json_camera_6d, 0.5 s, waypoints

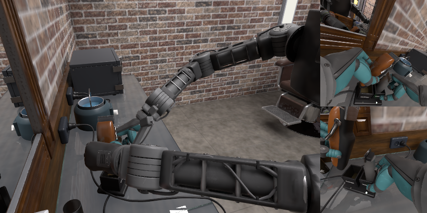R -126 168 681, -9 99 -12, -98 -7 17, 27, tips 16 18 124, 17 75 125, 6 45 63, -10 43 56. L -140 112 567, -7 11 99, 100 2 7, 20, tips 14 -23 124, 14 -72 125, 6 -45 63, -10 -43 56. Base. Camera 509, -1 -89 -46
{"right": {"position": [-0.126, 0.168, 0.681], "rotation": [-0.155, -0.130, -0.979, -0.983, -0.075, 0.165], "gripper": 0.027, "thumb": [0.016, 0.018, 0.124], "index": [0.017, 0.075, 0.125], "middle": [0.006, 0.045, 0.063], "ring": [-0.010, 0.043, 0.056]}, "left": {"position": [-0.140, 0.112, 0.567], "rotation": [0.014, -0.993, 0.116, 0.998, 0.022, 0.067], "gripper": 0.020, "thumb": [0.014, -0.023, 0.124], "index": [0.014, -0.072, 0.125], "middle": [0.006, -0.045, 0.063], "ring": [-0.010, -0.043, 0.056]}, "base": [0.000, 0.000, 0.000]}

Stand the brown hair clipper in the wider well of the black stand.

{"right": {"position": [-0.126, 0.169, 0.680], "rotation": [-0.153, -0.131, -0.980, -0.984, -0.075, 0.164], "gripper": 0.012, "thumb": [0.018, 0.047, 0.116], "index": [0.019, 0.046, 0.117], "middle": [0.006, 0.045, 0.063], "ring": [-0.010, 0.043, 0.056]}, "left": {"position": [-0.141, 0.114, 0.576], "rotation": [0.076, -0.988, -0.136, 0.994, 0.065, 0.088], "gripper": 0.005, "thumb": [0.017, -0.051, 0.115], "index": [0.019, -0.044, 0.116], "middle": [0.006, -0.045, 0.063], "ring": [-0.010, -0.043, 0.056]}, "base": [0.000, 0.000, 0.000]}
